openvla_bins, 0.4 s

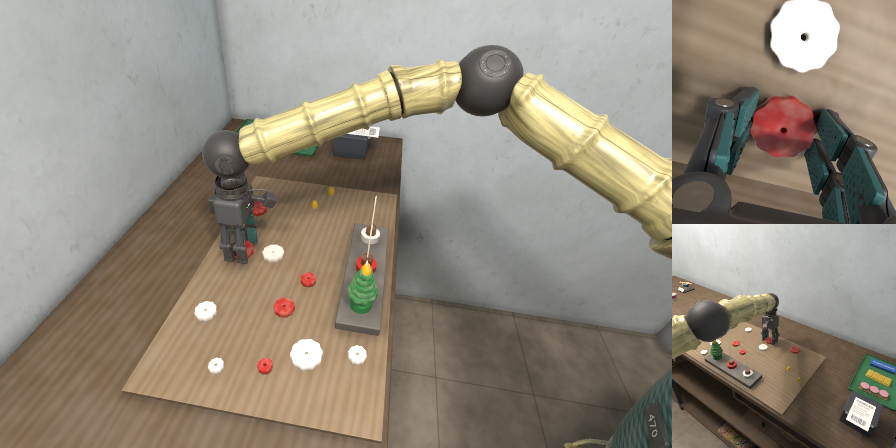R -214 49 829, -5 77 64, -16 62 -77, 55. Camera 607, 5 -77 -64

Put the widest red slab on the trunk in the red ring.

160 103 100 128 128 128 102
